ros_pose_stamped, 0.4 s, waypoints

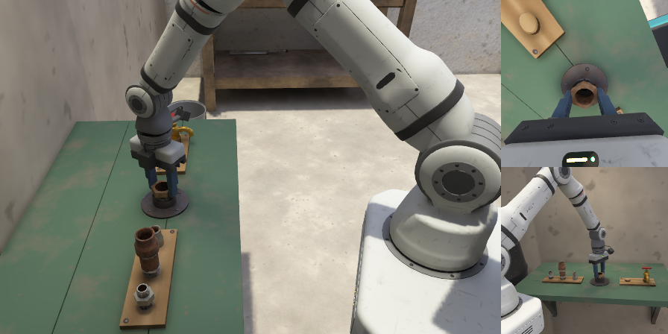R 607 -98 48, 0 -1 -100, -97 23 0, 46. Base. Camera 211 578 647, 22 -78 -58, -96 -28 1
pose: {position: {x: 0.6072, y: -0.0975, z: 0.0479}, orientation: {x: 0.621, y: -0.784, z: 0.002, w: 0.004}}
gripper: {position: 0.0456}
base: {forward: 0.0000, left: 0.0000, turn_left: 0.000}

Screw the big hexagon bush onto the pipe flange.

pose: {position: {x: 0.6082, y: -0.0972, z: 0.0465}, orientation: {x: 0.167, y: -0.986, z: 0.001, w: 0.000}}
gripper: {position: 0.0326}
base: {forward: 0.0000, left: 0.0000, turn_left: 0.001}
